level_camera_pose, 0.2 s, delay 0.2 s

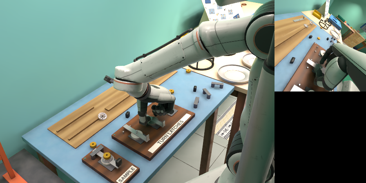R 30 703 820, 0 100 0, 67 0 74, 12, tips 24 43 154, 25 90 157, 9 62 103, -14 56 91, -30 55 84. Base. Camera 736, -2 57 82, 100 4 0
R507676455500600500567500574012t500500500i500500500m500500500r500500500l500500500 B500500500

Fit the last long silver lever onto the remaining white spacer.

R507667466500600500551500586012m500500502r500500503
